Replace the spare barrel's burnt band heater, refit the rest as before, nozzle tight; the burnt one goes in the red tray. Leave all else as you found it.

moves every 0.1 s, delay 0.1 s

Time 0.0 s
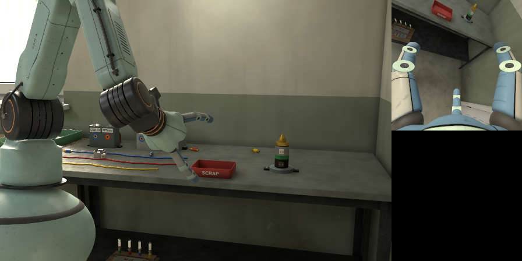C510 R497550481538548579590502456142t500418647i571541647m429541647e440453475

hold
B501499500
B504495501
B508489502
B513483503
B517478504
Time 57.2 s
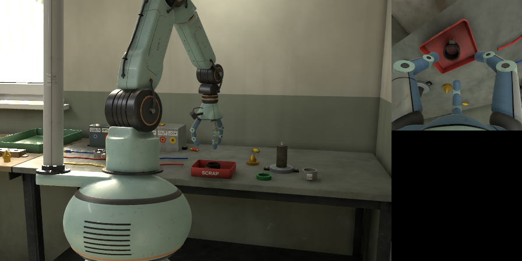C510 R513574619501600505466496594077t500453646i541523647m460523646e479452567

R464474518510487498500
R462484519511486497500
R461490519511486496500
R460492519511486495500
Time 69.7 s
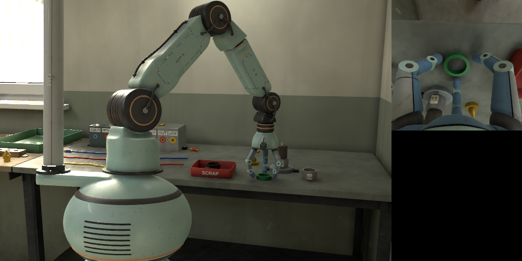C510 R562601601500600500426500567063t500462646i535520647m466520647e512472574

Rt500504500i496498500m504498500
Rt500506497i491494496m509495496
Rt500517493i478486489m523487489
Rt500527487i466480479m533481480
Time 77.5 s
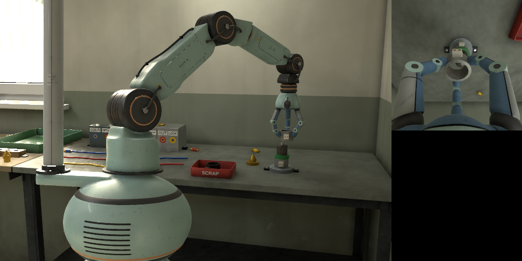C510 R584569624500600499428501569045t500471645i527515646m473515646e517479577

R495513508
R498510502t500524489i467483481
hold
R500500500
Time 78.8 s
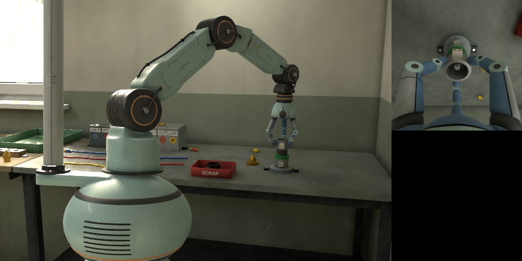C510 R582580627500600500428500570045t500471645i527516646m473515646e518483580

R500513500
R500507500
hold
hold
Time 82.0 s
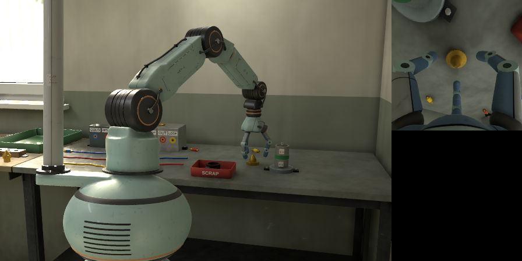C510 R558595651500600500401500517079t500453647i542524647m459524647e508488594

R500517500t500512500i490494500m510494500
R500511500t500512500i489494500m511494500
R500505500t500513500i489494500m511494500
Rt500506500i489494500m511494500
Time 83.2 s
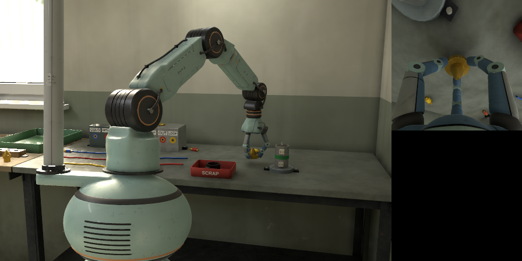C510 R558593651500600500401500515041t500473646i525515646m475515646e508489594

R512451488500492500500m534480478
R521458479500490500500
R529472471500488500500
R535485465499487500500
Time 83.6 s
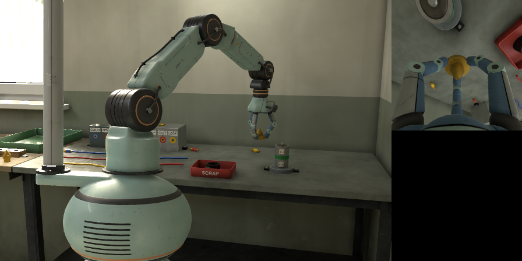C510 R567572642500600501400500499041t500473646i525514646m475515646e508478585

R535494465499488500500
R533499467500490500500
R524505476500493500500
R514509486500496500500
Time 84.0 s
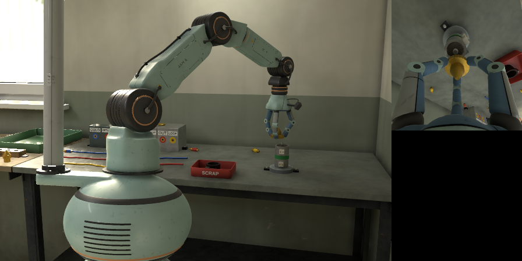C510 R580571629500600500401500484041t500473646i525514646m475515646e515480580

R506507494
R501502499500499499500
hold
hold
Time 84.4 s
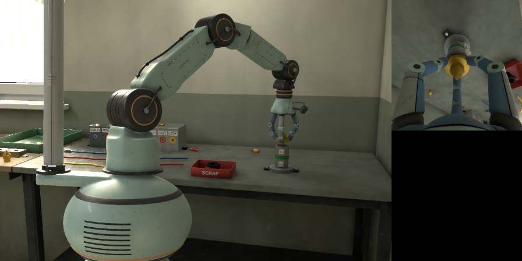C510 R582574628500600500402500482041t500473646i525514646m475515646e516480579

hold
R500500500
hold
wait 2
R500502500
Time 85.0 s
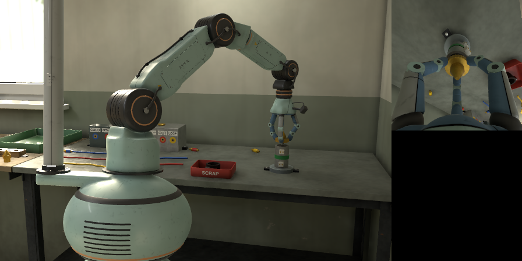C510 R582574628500600500402500482041t500473646i525514646m475515646e516480580

R500504500
R500504500
R499504500500502500500
R499502500500511500500
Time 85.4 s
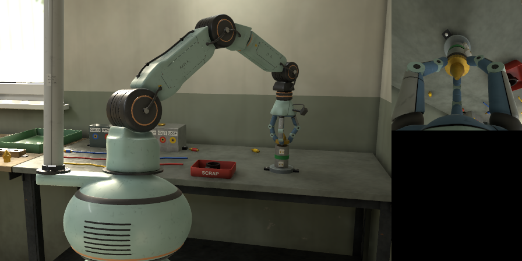C510 R582575628500600500402500482041t500473646i525514646m476515646e516481580

R499502500500523501500i466480477m533479478
R499502500500538501500
R499502500500549501500
R499502500500554500500
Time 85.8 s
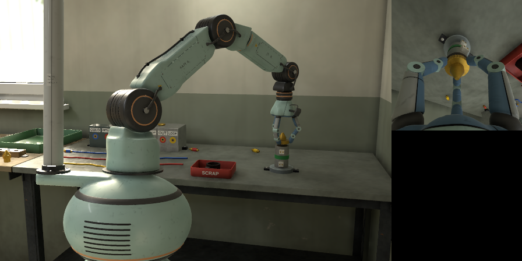C510 R582575627500600500406500534041t500472646i525514646m475514646e517481580

R499502500500556500500
R499502500500556501500
R499502501500555501500
R499502501500555501500
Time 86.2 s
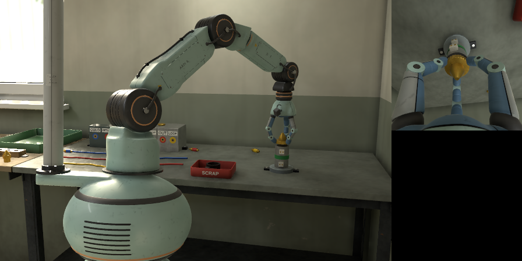C510 R582575627500600500453500588041t500472646i525514646m475514646e516481580

R499502501500555501500
R499502501500555501500
R499502501500555500500
R500502501500556500500
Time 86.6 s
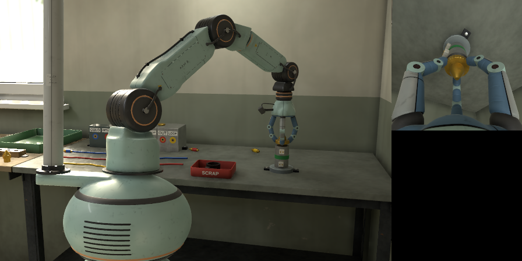C510 R582576627500600500533500594041t500472646i525514646m475514646e517481580

R500502501501554501500
R500502501501554501500
R500502501500555500500
R500502501500556500500
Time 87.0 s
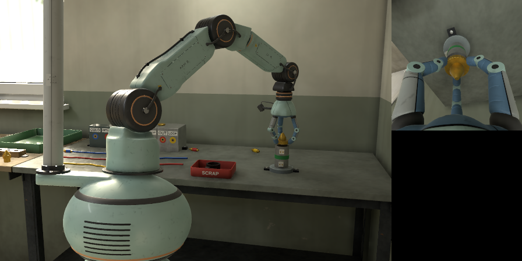C510 R582576627500600500595500531041t500472646i525514646m475514646e517481580

R500502500500556500500
R500501500500556500500
R500501500500555500500
R500500500501555500500
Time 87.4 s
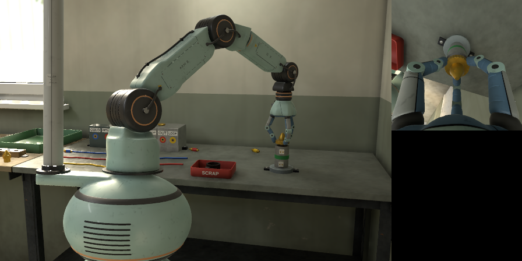C510 R582576627500600499591500459041t500472646i525514646m475514646e517481580

R500500500501555500500
R500499500500554500500
R500499500500555500500
R500498500500554500500
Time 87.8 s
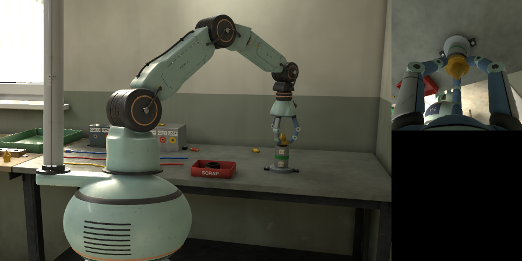C510 R582576628500600500522500402041t500472646i525514646m475514646e517481580

R500498500500555500500
R499497500500554500500
R499497500500551500500
R499497500500532500500
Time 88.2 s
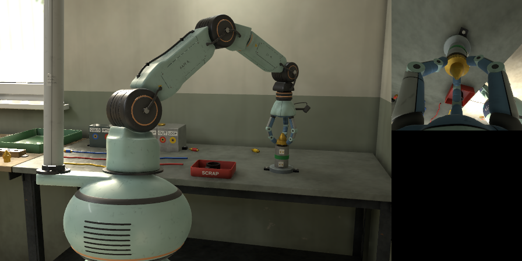C510 R582576628500600500452500412041t500472646i525514646m476514646e517481580

R499497500500511500500
hold
hold
R499498500500498500500t500522491i473485485m526483485
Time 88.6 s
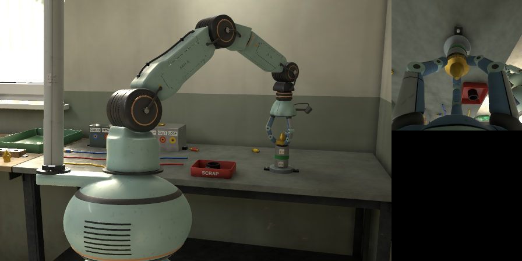C510 R582576628500600500436500423041t500472646i525514646m476514646e517481580

R499499500500497500500t500508498i490494497m509494497
R499499500500496500500t500499500i501500500m499501500
R499500500500491500500t500497500i503501500m498502500
R499501500500474500500t500496500i504502500m496503500
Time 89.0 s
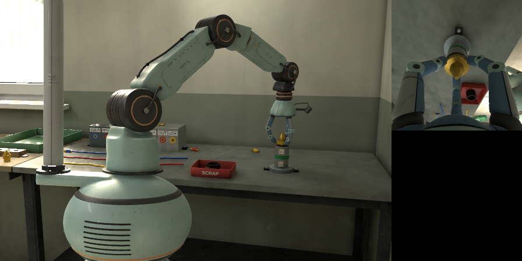C510 R582575628500600500442500418046t500469647i527515647m473515647e517481580

R500502500500456500500t500494500i505503500m494504500
R500502500500448500500m496502500
R500501500500447500500
R500501500500445499500i500501500
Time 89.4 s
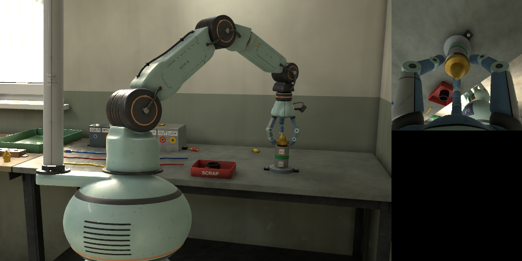C510 R582576628500600500501500400056t500464647i532518647m469518647e517481580

R500501500500446499500
R500500500500446500500
R500500500500447500500
R501500500500446500500
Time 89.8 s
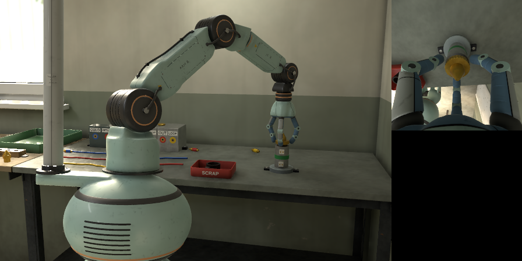C510 R582576628500600500574500432057t500463647i532519647m469518647e517481580

R500500500500446500500
R500500500500446500500
R500500500500447500500
R500500500500447500500
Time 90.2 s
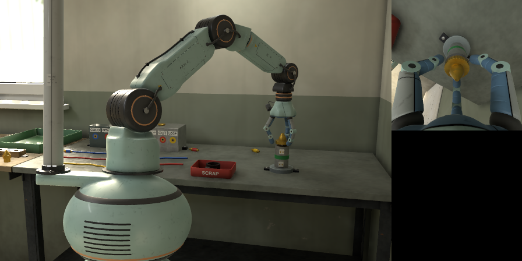C510 R582576628500600500600500507057t500463647i532519647m469518647e517481580

R500500500500446500500
R500500500500446500500
R500500500500447500500
R500500500500448500500
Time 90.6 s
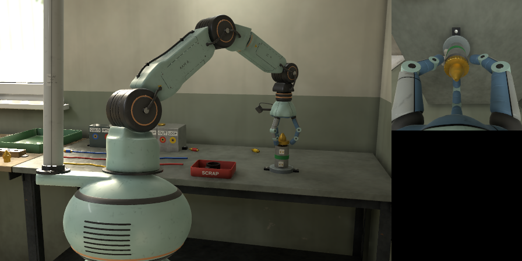C510 R582576628500600500563500578057t500463647i532519647m469518647e517481580

R500500500500446500500
R500500500500446500500
R500500500500447500500
R500500500500446499500
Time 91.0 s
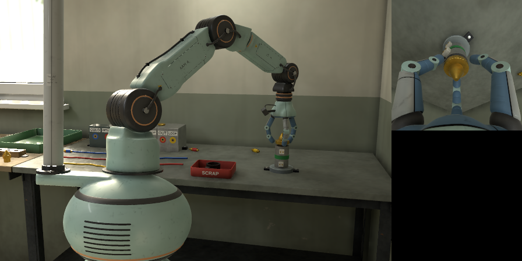C510 R582576628500600500477500597057t500463647i532519647m469518647e517482580

R500500500500446499500
R500500500500446500500
R500500500500447500500
R500500500500447500500
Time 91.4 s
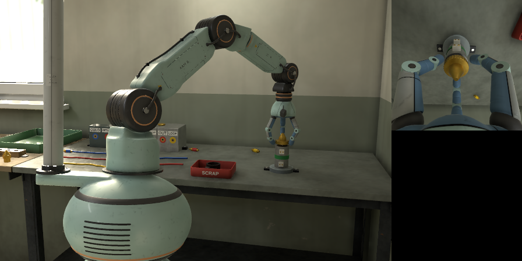C510 R582576628500600500419500558057t500463647i532519647m469518647e517481580

R500500500500446500500
R500500500500446500500
R500500500500450500500
R500500500500469500500
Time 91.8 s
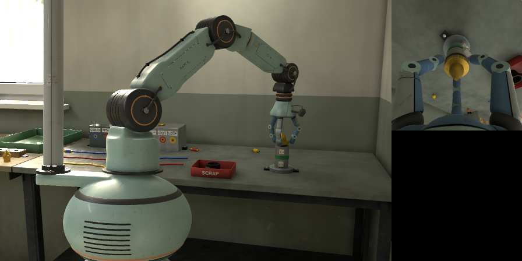C510 R582576628500600500404500473057t500463647i532519647m469518647e517482580

hold
hold
hold
R500500500501501500500t500512500i490494500m510494500
R500500500501502500500
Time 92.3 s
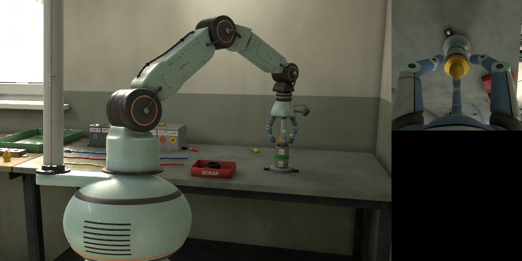C510 R582576628500600500407500464056t500464647i531518647m469518647e517481580

R500500500500504500500t500506500i496497500m504498500
R500500500499508500500t500508496i490494495m509495495
R500500500500526500500t500519491i477486487m522487488
R500500500500544500500t500528485i466481478m532481479
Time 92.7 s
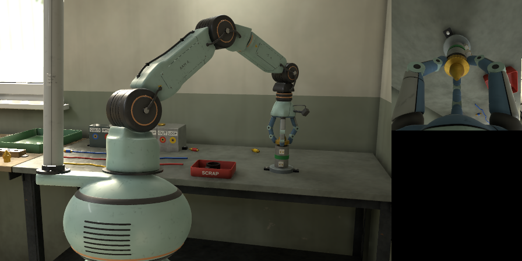C510 R582576628500600500403500476043t500470647i526515647m475515646e517482580

R500499500500552500500
R499499500500554500500m532481480
R499499500500554500500t500526487i468480479
R499499500500553501500i468480480
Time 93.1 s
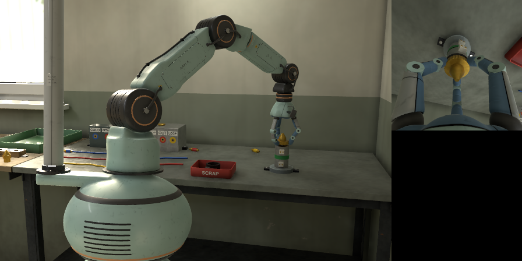C510 R582577628500600500410500543041t500472646i525515646m476514646e517481580

R499499500500554501500
R499499500500554500500
R499499500500553500500
R499499500500554501500
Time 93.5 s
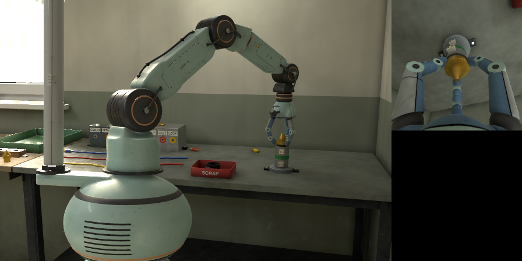C510 R582577627500600500468500595041t500472646i525515646m476514646e517481580

R499499500500553501500
R499499500500554501500
R499498500500554500500
R499499500500553500500
